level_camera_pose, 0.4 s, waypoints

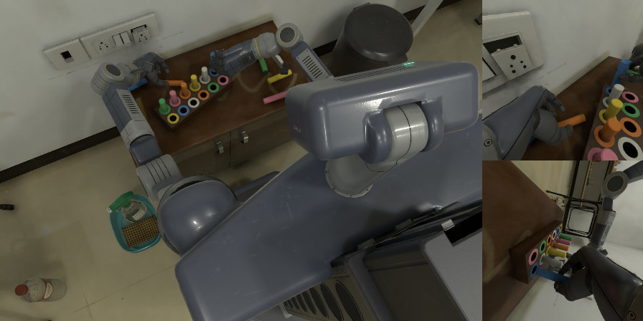R -38 979 650, -70 52 49, -57 -1 -82, 5, tips 15 33 125, 15 61 126, 7 45 64, -10 42 57, -22 41 51. L -193 1037 626, 50 86 1, 1 0 -100, 17, tips 15 -25 124, 15 -70 126, 7 -44 74, -10 -41 66, -22 -39 59. Base. Camera 1479, 4 95 32, 100 -4 0
R490745412430552549443499418005t500500500i500500500m500500500r500500500l500500500 L452759406550586501501500400017t500500500i500500500m500500500r500500500l500500500 B500500500

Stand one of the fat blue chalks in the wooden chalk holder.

R490747412430552549443499418000t501509497i501492498r500499501l501499501 L452759406550587501502500400017
